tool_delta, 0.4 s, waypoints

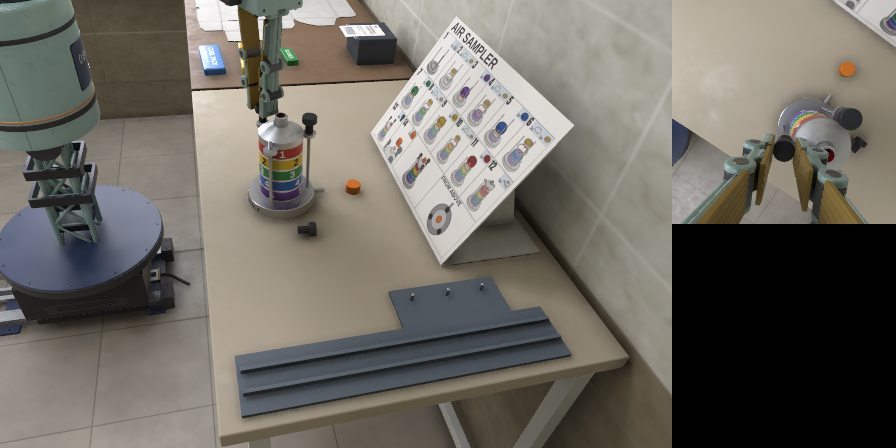R -98 442 814, 0 100 0, 65 0 -76, 25. Base. Camera 632, 4 66 75, 100 -7 0

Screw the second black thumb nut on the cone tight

R500500500500500577496 B500500500
